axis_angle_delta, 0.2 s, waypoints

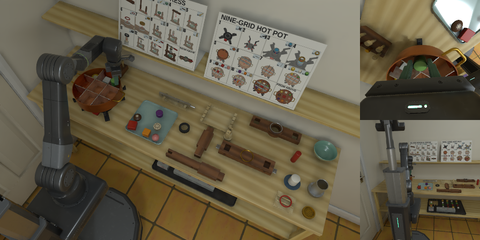R 635 103 176, -10 10 -99, -71 -71 0, 39. Base. Camera -96 -641 1336, 48 24 -85, 44 -90 0

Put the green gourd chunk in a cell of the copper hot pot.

position: 0.0 0.0 -4.0; rotation: 0.20 -0.77 0.60 0.4; gripper: 3.5
base: 0.0 0.0 0.0
